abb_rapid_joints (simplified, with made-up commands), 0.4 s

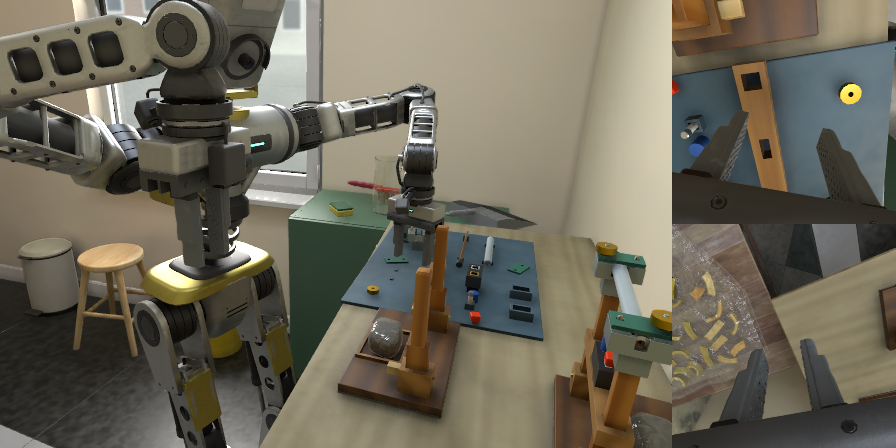R joints 141 60 -121 99 -65 101 -158, 403 -330 333, 0 0 -100, -20 98 0, 29. L joints 110 59 -119 125 -88 75 -30, 355 228 123, 0 0 -100, -100 6 0, 60. Torso joints 465. Base. Camera 790 -615 532, -57 75 -34, 79 61 2
T_ROB_R: MoveAbsJ [141.3,60.3,-121.4,98.8,-64.7,100.9,-157.5], v10, fine, tool0;
T_ROB_R: g_MoveTo 29.2;
T_ROB_L: MoveAbsJ [110.1,58.8,-119.0,124.9,-88.1,74.6,-30.4], v10, fine, tool0;
T_ROB_L: g_MoveTo 60.0;
Set_torso [465.0];
Set_base [0.0,0.0,0.0];

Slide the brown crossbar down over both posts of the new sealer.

T_ROB_R: MoveAbsJ [142.4,60.0,-123.1,99.0,-64.3,100.1,-157.7], v20, fine, tool0;
T_ROB_L: MoveAbsJ [106.7,66.6,-123.6,119.4,-93.3,71.2,-26.3], v200, fine, tool0;
Set_torso [466.2];
